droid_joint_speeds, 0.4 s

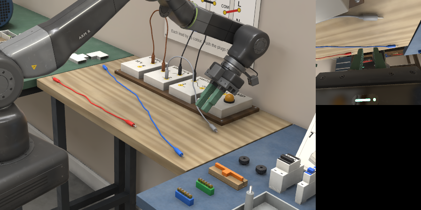R joints 18 71 41 5 107 6, 580 -222 878, -58 27 -76, -42 -91 0, 23. Torso joints 474. Base. Camera -528 -939 1473, 71 57 -41, 63 -77 3

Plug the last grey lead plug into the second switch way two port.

[-0.21, -0.01, 0.12, -0.52, -0.18, -0.73, 0.79, 0.000, 0.000, 0.000, 0.000]
